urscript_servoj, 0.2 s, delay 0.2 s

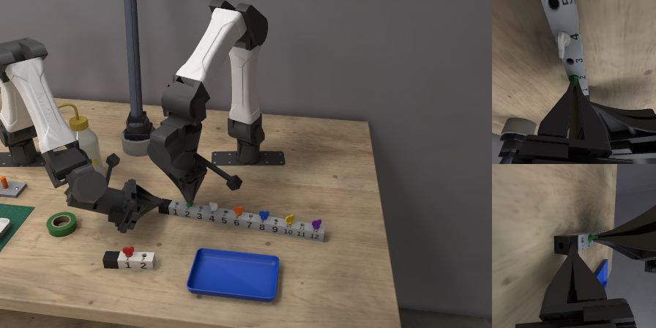R joints 40 29 118 -11 38 52, 279 88 32, -18 88 -45, -7 44 89, 0. L joints 30 2 119 61 75 -98, 291 161 44, -16 -21 -96, 79 -62 1, 2. Camera 1117 256 710, -82 3 -57, 3 100 1
servoj([0.7018, 0.5119, 2.0623, -0.1996, 0.6714, 0.9045]) # right
rq_move(255) # right
servoj([0.5323, 0.0379, 2.0762, 1.0572, 1.3062, -1.7059]) # left
rq_move(247) # left

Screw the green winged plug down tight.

servoj([0.5371, 0.0024, 2.1115, 0.9541, 1.3279, -1.2990]) # left
rq_move(145) # left
